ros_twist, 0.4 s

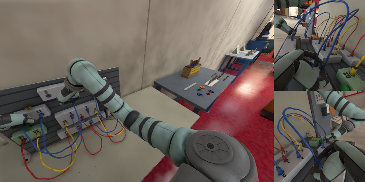R 542 -24 340, 58 -14 -80, 0 98 -18, 2, tips 16 27 91, 15 47 92, 5 37 53. L 583 164 274, 57 -3 -82, 0 100 -3, 0, tips 19 -28 90, 20 -44 92, 6 -36 54. Base. Head -38 31. Camera 102 -54 638, 64 -52 -57, -61 -79 5

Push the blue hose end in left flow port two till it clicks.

right_twist: {linear: {x: 0.001, y: 0.000, z: -0.001}, angular: {x: 0.00, y: 0.00, z: 0.00}}
right_gripper: {position: 0.000}
right_thumb: {thumb_x: 0.000, thumb_y: 0.000, thumb_z: 0.000}
right_index: {index_x: 0.000, index_y: 0.000, index_z: 0.000}
right_middle: {middle_x: 0.000, middle_y: 0.000, middle_z: 0.000}
left_twist: {linear: {x: 0.011, y: 0.002, z: 0.000}, angular: {x: 0.00, y: 0.00, z: 0.00}}
left_gripper: {position: 0.000}
left_thumb: {thumb_x: 0.000, thumb_y: 0.000, thumb_z: 0.000}
left_index: {index_x: 0.000, index_y: 0.000, index_z: 0.000}
left_middle: {middle_x: 0.000, middle_y: 0.000, middle_z: 0.000}
cmd_vel: {linear: {x: 0.000, y: 0.000}, angular: {z: 0.000}}
head: {pan: 0.00, tilt: 0.00}
